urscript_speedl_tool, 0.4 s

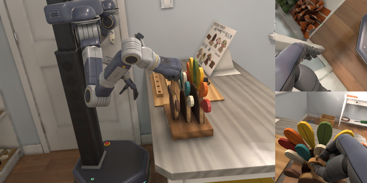R 102 337 887, 15 84 53, 99 -15 -5, 1, tips 15 35 124, 16 57 125, 7 45 62, -10 43 56, -22 41 51. L -154 748 1670, -42 91 6, -90 -42 12, 96, tips 15 12 123, 21 -106 124, 4 -106 125, -13 -107 122, -28 -104 102. Base. Camera 1310, -4 40 92, 99 11 0

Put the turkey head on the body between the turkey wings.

speedl(in_tool([-0.011, -0.003, 0.021, 0.00, 0.00, 0.00]), a=5) # right
rq_move(254) # right
set_thumb([0.000, 0.000, 0.000]) # right
set_index([0.000, 0.000, 0.000]) # right
set_middle([0.000, 0.000, 0.000]) # right
set_ring([0.000, 0.000, 0.000]) # right
set_little([0.000, 0.000, 0.000]) # right
speedl(in_tool([0.000, 0.000, 0.000, 0.00, 0.00, 0.00]), a=5) # left
rq_move(0) # left
set_thumb([0.000, 0.000, 0.000]) # left
set_index([0.000, 0.000, 0.000]) # left
set_middle([0.000, 0.000, 0.000]) # left
set_ring([0.000, 0.000, 0.000]) # left
set_little([0.000, 0.000, 0.000]) # left
set_base([0.000, 0.000, 0.000])
